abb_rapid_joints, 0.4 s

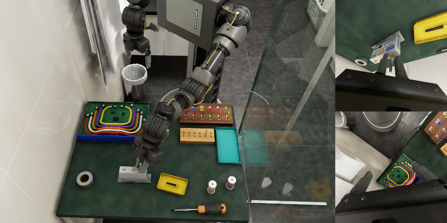R joints 142 -8 -129 101 -34 43 -158, 456 12 236, 0 0 -100, 0 100 0, 110. L joints 60 3 8 56 13 -94 -29, 778 330 91, 39 -6 -92, 14 99 -1, 20. Torso joints 656. Camera 1111 763 1077, -47 -42 -77, -66 75 0
T_ROB_R: MoveAbsJ [141.8,-7.6,-128.9,100.9,-34.4,42.6,-158.0], vmax, fine, tool0;
T_ROB_R: g_MoveTo 110.0;
T_ROB_L: MoveAbsJ [59.9,2.8,7.9,56.2,13.3,-94.0,-28.7], vmax, fine, tool0;
T_ROB_L: g_MoveTo 20.1;
Set_torso [655.7];

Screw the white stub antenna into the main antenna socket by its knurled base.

T_ROB_L: MoveAbsJ [63.1,4.5,-14.7,48.7,34.5,-92.9,3.0], vmax, fine, tool0;
